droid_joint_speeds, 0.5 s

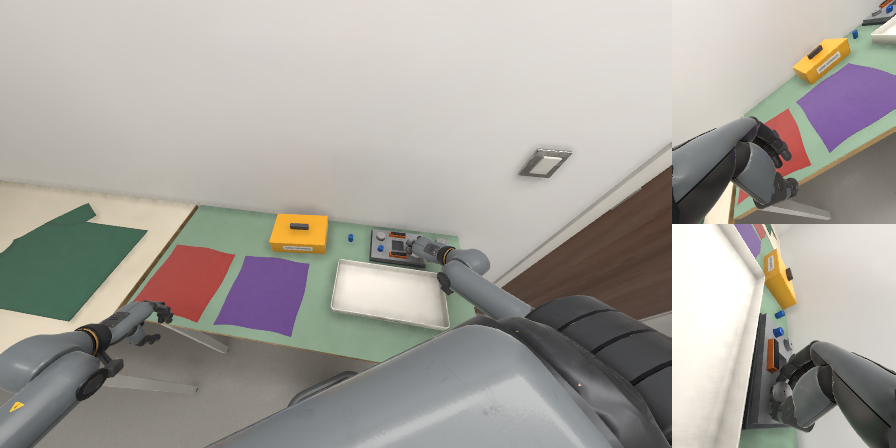R joints -32 47 -5 106 41 -15 -35, 413 -457 44, 37 -30 -88, 82 55 16, 23, tips 17 27 123, 25 67 125, 6 66 124, -13 41 58. L joints -21 74 -16 125 46 -34 14, 428 333 131, 0 0 -100, -90 43 0, 24, tips 17 -26 123, 25 -67 124, 6 -67 124, -13 -41 66. Torso joints 770. Base. Camera 120 -28 739, 59 -23 -78, -36 -93 0

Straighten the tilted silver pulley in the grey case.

[0.32, 0.58, -0.19, -0.14, 1.07, -0.36, -0.05, 0.93, 0.000, 0.009, -0.003, 0.000, -0.004, -0.001, 0.000, -0.003, 0.000, 0.000, 0.002, -0.002, -0.01, 0.00, 0.00, 0.00, 0.00, 0.00, 0.00, 0.74, 0.000, 0.000, 0.000, 0.000, 0.000, 0.000, 0.000, 0.000, 0.000, 0.000, 0.000, 0.000, -0.001, 0.000, 0.000, 0.000]
